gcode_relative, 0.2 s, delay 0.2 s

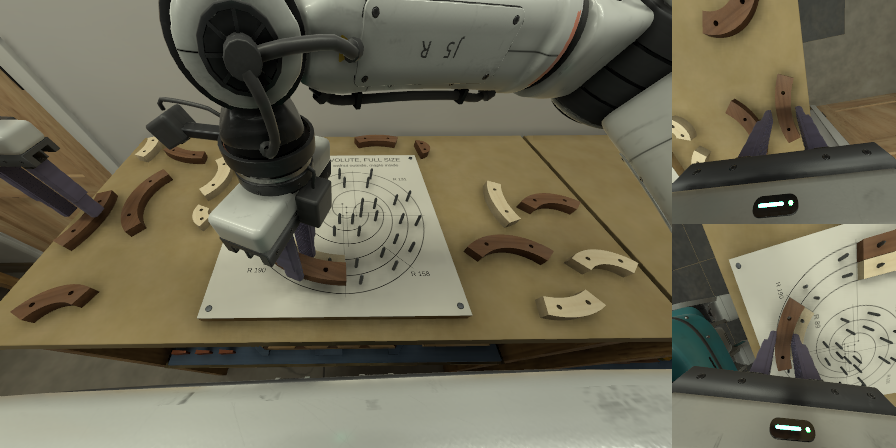R 299 43 74, 0 0 -100, 91 -41 0, 28. L 445 482 40, 0 0 -100, 6 100 0, 44. Base. Head -2 53. Camera 144 -3 366, 60 -2 -80, -4 -100 0

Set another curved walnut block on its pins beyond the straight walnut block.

T1 G91 G1 X0.1 Y0.0 Z-8.5 A0.0 B0.0 C0.0 S16.5
T2 G91 G1 X-0.1 Y0.1 Z-4.5 A0.0 B0.0 C0.0 S16.7
